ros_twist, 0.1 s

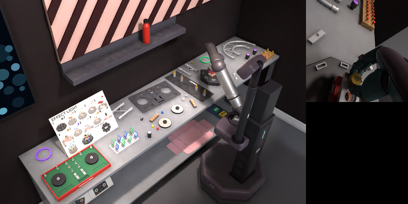R 546 -318 138, 0 0 -100, -26 -96 0, 17, tips 13 30 124, 25 60 125, 7 64 126, -10 40 61, -21 39 55. Base. Camera -707 1461 1588, 57 -48 -67, -65 -76 -1

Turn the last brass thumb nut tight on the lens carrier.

twist: {linear: {x: -0.010, y: -0.003, z: 0.000}, angular: {x: -0.01, y: 0.02, z: -0.98}}
gripper: {position: 0.001}
thumb: {thumb_x: 0.000, thumb_y: 0.000, thumb_z: 0.000}
index: {index_x: 0.000, index_y: 0.000, index_z: 0.000}
middle: {middle_x: 0.000, middle_y: 0.000, middle_z: 0.000}
ring: {ring_x: 0.000, ring_y: 0.000, ring_z: 0.000}
little: {little_x: 0.000, little_y: 0.000, little_z: 0.000}
cmd_vel: {linear: {x: 0.000, y: 0.000}, angular: {z: 0.00}}
